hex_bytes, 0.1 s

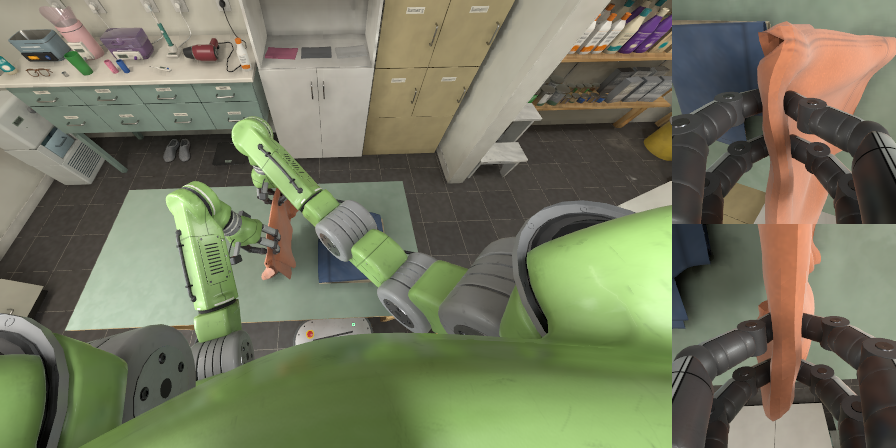R -192 621 413, -1 100 0, -100 -1 -1, 3, tips 19 -6 146, 18 13 145, -18 9 147, -18 -10 146. L -193 620 242, 37 93 1, -93 37 -1, 3, tips 17 4 146, 18 -16 146, -18 -13 146, -18 6 146. Base. Head -12 63. Camera 871, 0 89 45, 100 0 0

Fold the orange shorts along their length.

8008008008058007F9FFF800800800800800800800800800800800800800800800800800800FFF800800800800800800800800800800800800800800800800800
